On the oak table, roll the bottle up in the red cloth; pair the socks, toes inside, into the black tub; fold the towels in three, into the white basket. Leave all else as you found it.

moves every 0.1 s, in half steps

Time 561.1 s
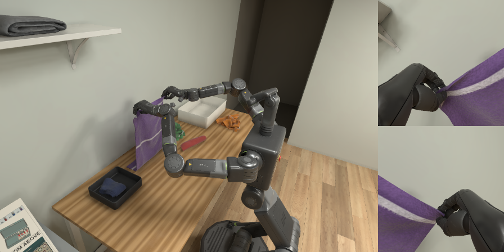C530 R467651599440573533436432536000t515549621i522559626m505547622r487549622l472551609e588624599 L436651542440573533564568465000t517454622i521438626m503441625r487447621l472445609e494670448

R553550471496500492500 L553550471496500492500
R555552471496500490500e520502516 L555552471494500490500e503522462
R555554469496500490500e520500514 L555554471494500490500e503518464
R555552471494500490500e518500512 L555552469494500490500
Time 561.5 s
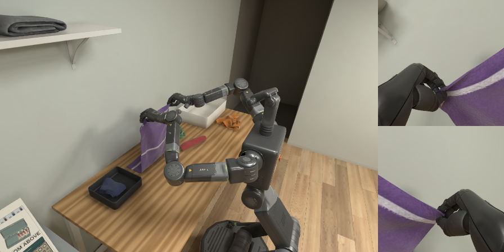C530 R478662594444577531432437538000t515549621i522559626m505547622r487549622l472551609e593625602 L446661536444577531568563463000t517454622i521438626m503441625r487447621l472445609e494675441

R555554469494500490500 L557554471494500490500
R555552471494500488500 L555550471494500490500
R555552471496500488500 L555552471494500490500
R553552471494500490500 L553550471494500488500
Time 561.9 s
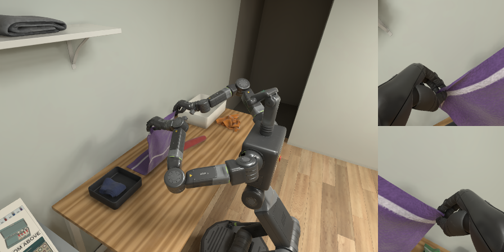C530 R488672588450582527428443540000t515549621i522559626m505547622r487549622l472551609e596626605 L457672530449582528571558461000t517454622i521438626m503441625r487447621l472445609e496680435

R553550471494500490500e508508508 L551550471494500488500
R551550471494500490500e506506506 L551550473494500490500
R551550473496500488500e504504504 L551550473494500490500
R553554471494500488500e502508506 L555552471494500488500
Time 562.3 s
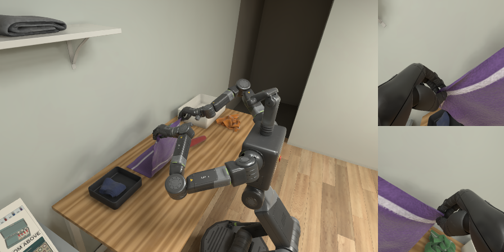C530 R498682582455586524425449542000t516549621i522559626m505547622r487549622l472551609e597628607 L466682525455586524575551458000t517454622i521438626m503441625r487447621l472445609e497684430

R555556471494500488500e502510506 L555556471494500486500
R557556469492500486500e500512506 L557558469494500486500
R557556469494500486500e498512506 L557558469492500486500
R557556469492500486500e496512504 L557556469492500486500
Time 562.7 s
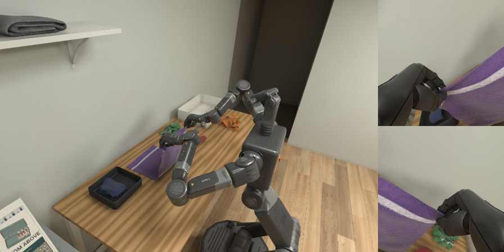C530 R508694576462590520421457544000t516549621i522559626m505547622r487549622l472551609e598630608 L477694519462590521579543457000t517454622i521438626m503441625r487447621l472445609e499688425

R559560469492500484500 L557558469492500484500
R557558469492500484500 L557556469492500484500
R555556469492500484500 L555554471492500484500e512514482
R553554469492500486500 L555554473492500486500e510512484
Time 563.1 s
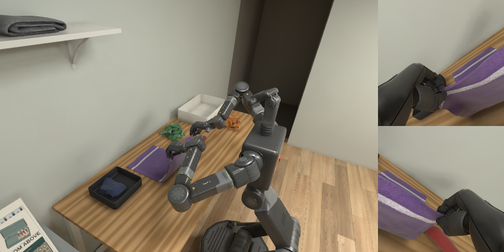C530 R520705570472595515417468546000t516549621i522559627m505547622r487549622l472551609e596633609 L488705513472595516583533455000t517455622i521438626m503441625r487447621l472445609e502692421

R551550471492500486500 L553552473492500486500
R549550473494500486500 L549550473492500486500
R547546475494500486500e486514500 L547546475492500486500
R543544477494500488500e486514500 L543542477494500488500
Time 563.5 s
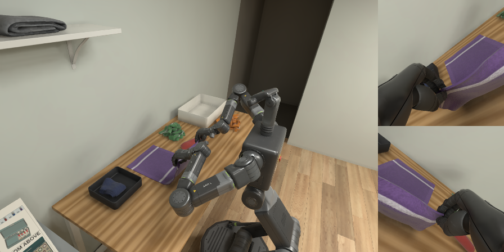C530 R529715565480597511415478547000t516549621i522559627m505547622r487549622l472551609e594637609 L498715507480597511585523453000t517455622i521438626m503442625r487447621l472445609e504695418

R540538479494500488500e488514500 L540538479494500488500
R536534481496500490500e488516502 L534534481494500490500
R530526485496500492500e490514498 L530526485494500492500t504465478
R520518490 L520516490
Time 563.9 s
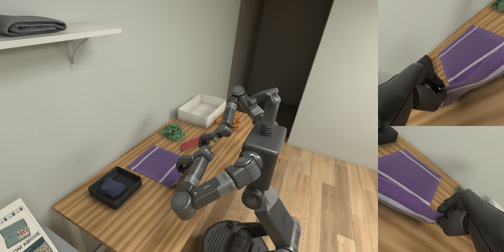C530 R536722561487599507414485548000t516549621i522559627m505547622r487549622l472551609e591640609 L505722504487599507587515452000t517455622i521439626m503442625r487447621l472445609e506698416

hold
L502500500500502498500
L500498500
hold
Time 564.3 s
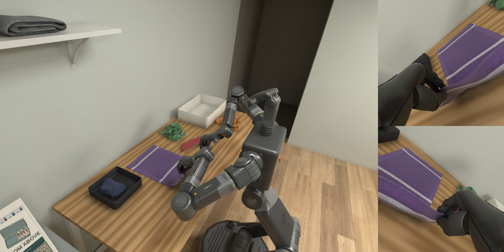C530 R537724560487599506413486548000t516549621i522559627m505547622r487549622l472551609e591641609 L506723503488599507586514452000t517455622i521438626m503442625r487447621l472445609e506698416

hold
hold
hold
R500498502 L500498504
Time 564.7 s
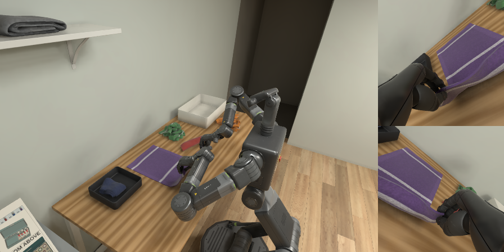C530 R537724560487599506413486548000t516549621i522559627m505547622r487549622l472551609e591641609 L506723503488599507586514452000t517455622i521438626m503442625r487447621l472445609e506698416

hold
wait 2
R500498500
hold
hold
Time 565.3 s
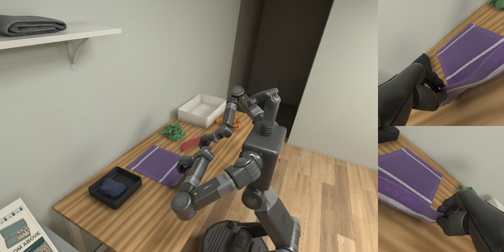C530 R537723560487599506413486548000t516549621i522559627m505547622r487549622l472551609e591641609 L505723503488599507586514452000t517455622i521438626m503442625r487447621l472445609e506698416

hold
hold
R510498496496500492500 L510498496496500492500
R520500490492500482500 L520498490492500484500
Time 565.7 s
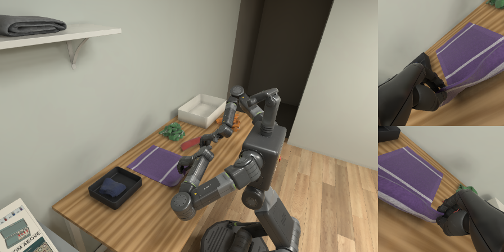C530 R538724560490599505413489548000t516549621i522559627m505547622r487549622l472551609e591640609 L506724503491599505587510451000t517455622i521438626m503442625r487447621l472445609e506698416

R528498485485500474500 L528498485485498476500
R534500483483500468500 L534500483483498470500
R538500481481500466500e518480502 L538500483481500466500e488480512
R538500479481500464500 L540500481481502464500e484466506
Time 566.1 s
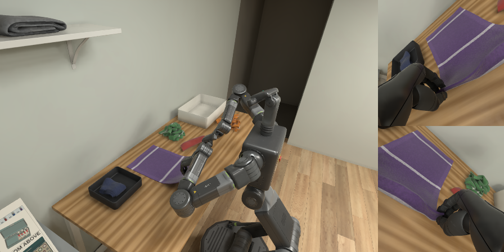C530 R545724556511599494413512548000t516550621i522559627m505547622r487549622l472551609e594638610 L513724499510599494587488452000t517455622i521439626m503442625r487447621l472445609e504697419

R536500481481500466500 L536498479481500464500e484462504
R532500481481500468500 L532500481481500466500e484466504
R524500487485500474500 L524498487485500474500e488470504
R516500492490500480500 L516500494490500480500e492476502
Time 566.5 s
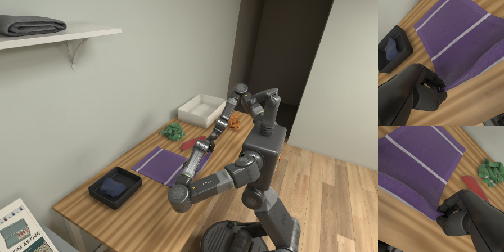C530 R551724553529594483418534546000t516550621i522560627m505548622r487549622l472551609e596636610 L519724496530594484582466454000t517455622i521439626m503442625r487447621l472445609e501690420

R500500502494500488500 L498500502494500488500e492478502
R480500510496500492500 L480502510496500492500
R459502523 L459502523498500496500
R445502531498500498500 L445502531
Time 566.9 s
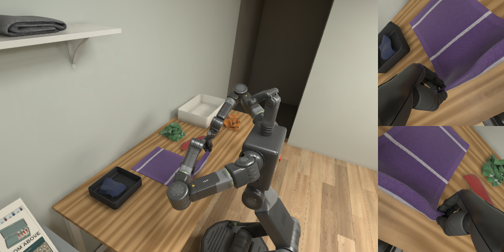C530 R546724555534592481420539545000t516550621i522560627m505548622r487549622l472551609e595637610 L515724498535592481580460456000t517455622i521439626m503442625r487447621l472445609e500687421

R439502535498500498500 L437502535498500498500
R439504535e482506492 L437502533
R443506531500500498500e478506490 L445506531498500498500
R449512527498500496500 L451512527498500498500
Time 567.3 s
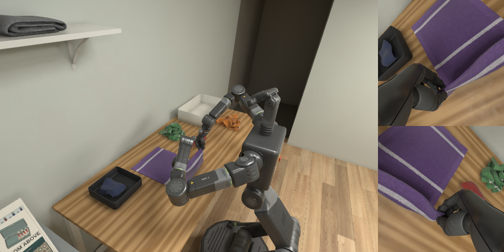C530 R534726562536591480420541544000t516550621i522560627m505548622r487549622l472551609e592639609 L503726505536591479580458456000t517455622i521439626m503442625r487447621l472445609e499687426

R453518527498500496500 L455518525498500496500
R455524527498500496500 L453524525500500496500
R457528525498500496500 L455528525500500496500
R457532523498500496500 L457532523498500496500
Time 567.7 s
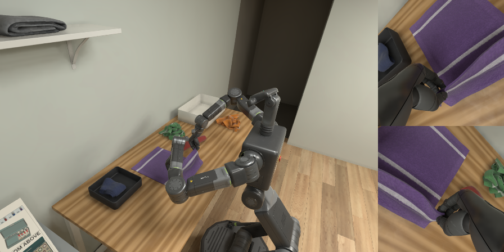C530 R526731567539589478422545543000t516550621i522560627m505548622r487549622l472551609e587644608 L494731510539590479578455456000t517455622i521439626m503442625r487447621l472445609e498689430

R460534521498500496500 L460532521498500496500
R464534521498500496500 L464534521498500496500e499504526
R466536519498500496500 L466538519498500496500
R468538519498500496500 L468540517498500496500
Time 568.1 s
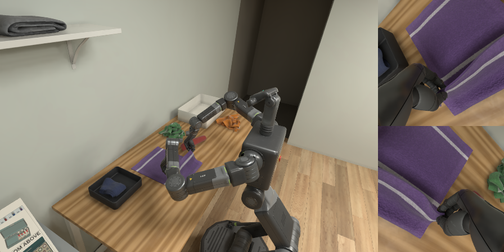C530 R518738571542588476423548542000t516550621i522560627m505548622r487549622l472551609e582650606 L487738514542588477577452457000t517455622i521439626m503442625r487447621l472445609e498690436

R470546517498500496500e472534485 L470544517498500496500
R472548517498500496500e474536485 L472546517498500496500
R474548515498500496500e472538483 L474548515496500496500e507524532
R476542513498500496500 L476544513498500496500
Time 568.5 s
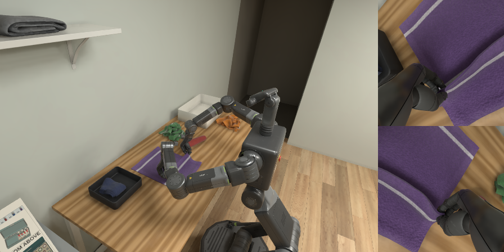C530 R513746573544586475425551541000t516550621i522560627m505548622r487549622l472551609e577657603 L482746516544586475575449458000t517455622i521439626m503442625r487447621l472445609e499693441

R480540510 L482540510498500496500
R486532508498500498500 L484530508
R492518506 L492516506
R498506502 L498506502
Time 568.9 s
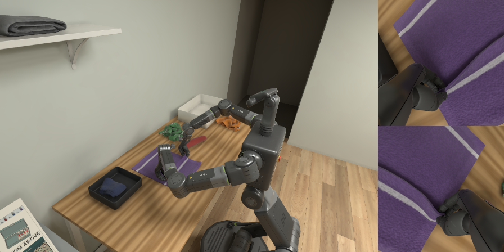C530 R510753575546585474426553541000t516550621i522560627m505548622r487549622l472551609e574663601 L479752518546585474574447459000t517455622i521439626m503442625r487447621l472445609e500696445

hold
hold
hold
hold
R492496504 L492496504
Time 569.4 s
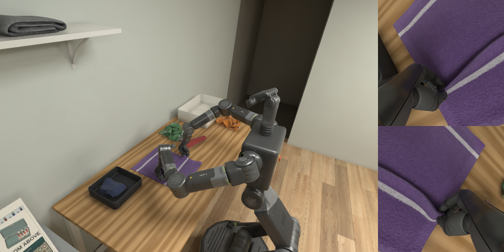C530 R510753575546585474425553541000t516550621i522560627m505548622r487549622l472551609e574663601 L479753518546585474574447459000t517455622i521439626m503442625r487447621l472445609e500696445

R482494510 L482494510
R476492515 L474492515
R474494515 L472492515
R476498513 L476498515
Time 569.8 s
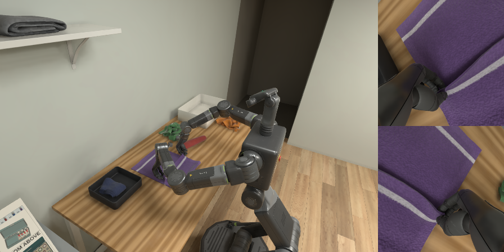C530 R505752578546585474425553541000t516550621i522560627m505548622r487549622l472551609e572665599 L474752521546585474574447459000t517455622i521439626m503442625r487447621l472445609e499695449

R480506510 L482504512
R486510510 L486510508
R488510506 L488510506
R494506502502500500500
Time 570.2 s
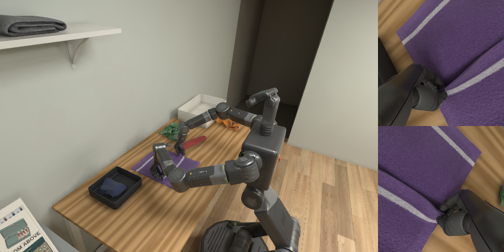C530 R502754580546585474426553540000t516550621i522560627m505548622r487549622l472551609e570668597 L470754523546585474574447459000t517455622i521439626m503442625r487447621l472445609e500695453

R498502500 L498502502
hold
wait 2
Rt505527483i497473488m500497498 Lt504468481i499525489m502510495
Rt502512494i498483493m500502501r500504500l500504500 Lt501483492i499517494m501507498r500498500l500498500
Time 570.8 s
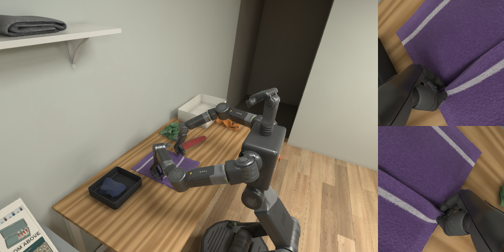C530 R502754580546585474426553541000t515550621i522560627m505548622r487549622l472551609e569668597 L470754523546585474574447459000t517455622i521439626m504442625r487447621l472445609e500695454

Rt500493502i498494498m499508503r500507500l500506500 Lt499502500i500507498m501502500r500495500l500495500
Rt500486504i499498499m499509504r500508500l501506500 Lt498509502i500504499m500501500l500495500
Rt500484504i498496498m499508503l500506500 Lt498509502
Rt500483504i498495497 Lt497507501i500504499
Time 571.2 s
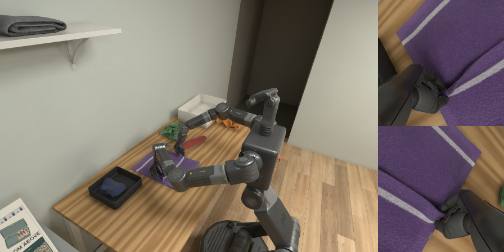C530 R502754580546585474426553541005t515538624i521558626m504556625r487557622l472559609e569668597 L470754523546585474574447459007t516464625i521442626m504442625r487443621l472440609e500695454

Rt500490502i499497498m500504501l500502500 Lt498504501
Rt500499500i499498499 Lt499501500i500501500
Rt500500499i500503500m500506501r500504500l500503500 Lt500502500i500496500m500497500r500496500l501496500
Rt500501499i500504501m500503500
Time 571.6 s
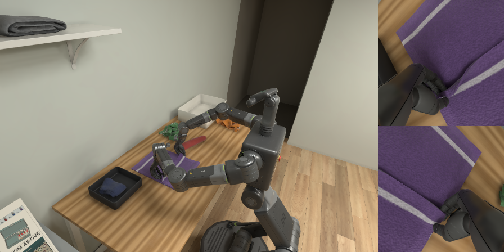C530 R502754580546585474426553541012t515533624i520558624m504561626r487560622l472561609e569668597 L470754523546585474574447459010t514467625i521442625m504441625r487441621l472438609e500695454

R500498500i501504501r500503500l500503500 Lt501501500m500497500
Rm500499499 Ll500499500
Rt500497500i500504500m500502499r500503500l500504500 Lt500503500i500496500m500496500r500497500l500497500
Ri500504500 L500498500
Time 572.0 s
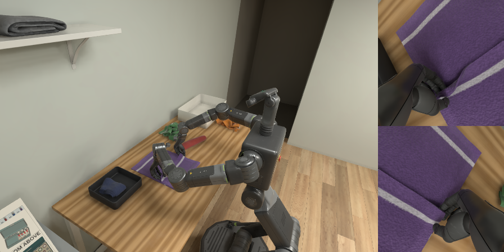C530 R501754580546585474426553541016t515532624i521562625m504562625r487563622l472565609e569668596 L470754523546585474574447459016t515469625i521438625m504438625r487437621l473435609e500695454

Rm500503500
hold
R502496500t500496500i500503500m500504500r500504500l500503500 Lt500504500i500497500m500496500r500496500l500496500
R500496500i500503500
L500496500
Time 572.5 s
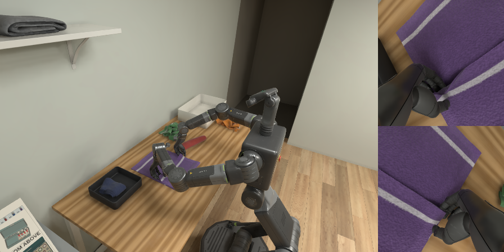C530 R501754580546585474426553541024t515527624i521566625m504567625r487567622l472569609e569668596 L470754523546585474574447459024t515473625i521434625m504433625r487433621l473431609e500695454

Lm500499500
R500492500500500502500t500498500i500502500m500502500r500502500l500502500 L500490500t501502500i500498500m500498500r500498500l500498500
R496478504502500504500 L498478502502500504500
R492460506504500510500t500497500i500503500m500503500r500503500l500504500e504470506 L490460506504500510500t500503500i500497500m500497500r500497500l500497500
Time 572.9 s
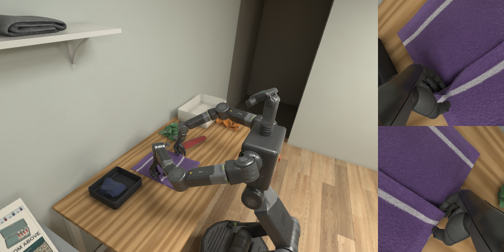C530 R501753580545585475425552541028t515525624i521568625m504569625r487569622l472571609e569667597 L469753523546585475575448458028t515475625i521432625m504431625r487431621l473429609e500694454

R486444508508500514500e508458508 L484444508508500514500
R482438510508500518500t500496500i500503500m500503500r500503500l500504500e510456510 L480438510510500518500t500503500i500497500m500497500r500497500l500497500
R478444514510500518500e510466508 L478444512510500520500
R472456517510500520500t500496500i500504500m500503500r500503500l500503500e504472502 L472456515510500520500t500503500i500496500m500497500r501497500l500497500
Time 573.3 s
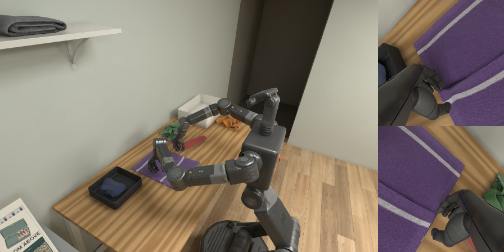C530 R497743583536591480420542544035t515522624i521571625m504572625r487572622l472575609e571659599 L465743526536591480580459456034t515478625i521429625m504428625r487428621l473426609e498690451

R464472519510500520500 L464472519510500520500t500503500
R454482521510500522500t500497500i500504500m500503500r500503500l500503500 L455482523512500520500t500504500i500496500m500497500r500496500l500496500
R445490523512500522500i500502500 L447488527512500522500
R439490523512500522500t501497500i500503500m500504500r500504500l501503500 L441490527513500524500t500504500i500497500m500496500r500496500l500496500
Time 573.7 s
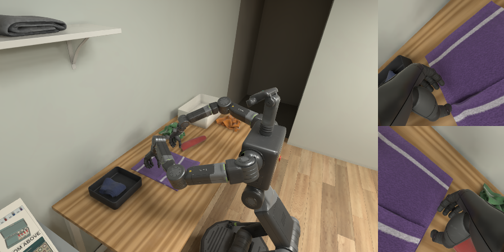C530 R488739587523596487416527546042t514519624i521575625m504575625r487575622l472578609e570658597 L456739530524596487584473453042t515481625i521424625m504425625r487424621l473422609e498689452

R439492523512500522500 L441492527510500522500r500498500
R443490523510500522500t500496500i500503500m500504500r500504500l500504500 L445492525510500520500t500503500i500497500m500496500r500497500l500497500
R450492519510500518500 L453492523510500518500t500502500
R466494515508502514500i500502500 L466494515508500514500
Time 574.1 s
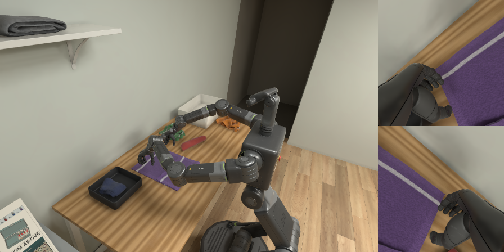C530 R476738592511599494413512548049t515515624i521578625m504579625r487579622l472582609e567661593 L445738536511599494587488452048t515485625i521422625m504421625r487421621l473419610e498688457

R484496506 L484496506504500508500
hold
hold
hold
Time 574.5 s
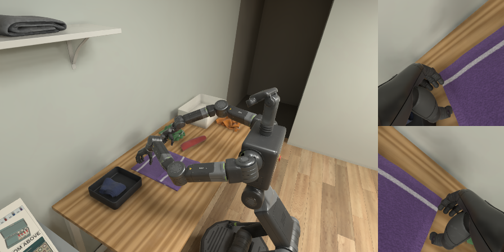C530 R473738593508600496413509549050t515514624i521579625m504580625r487580622l472582609e566661592 L442738537507600496587491451049t515485625i521421625m504420625r487420621l473418610e498688457

hold
hold
R504498498
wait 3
B501501500
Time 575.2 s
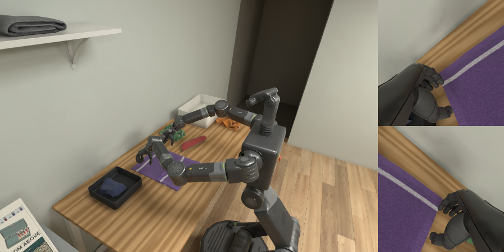C530 R473738593508600496413509549050t515514624i521579625m504580625r487580622l472582609e566661593 L442738537508600496587491452049t515485625i521421625m504420625r487420621l473418610e498689457

B508506500
B518513501
B527519501
B526519502
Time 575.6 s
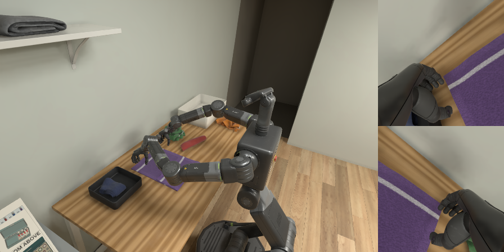C530 R464738591507600496413509548050t515514624i521579625m504580625r487580622l472582609e558662591 L433737536507600496587492452049t515485625i521421625m504420625r487420621l473418610e491689457

B516512501
hold
hold
hold
